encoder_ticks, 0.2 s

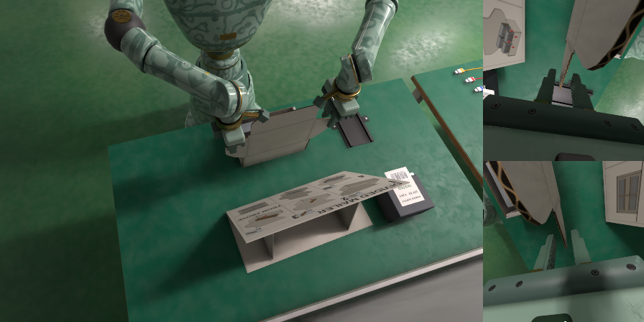R joints 96 16 -96 62 -117 99 -76, 594 -110 983, 2 3 -100, 100 3 2, 26. L joints 97 29 -99 70 -115 97 -76, 584 193 980, 1 -3 -100, -100 -4 -1, 26. Torso joints 348. Base. Camera 989 -214 1737, -40 14 -90, 28 96 3
3137,2231,954,2749,715,3170,1179,26,3151,2376,926,2849,740,3146,1186,26,348,0,0,2048

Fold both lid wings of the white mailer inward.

3137,2234,955,2754,715,3171,1181,23,3151,2374,926,2846,741,3147,1185,23,348,0,0,2048
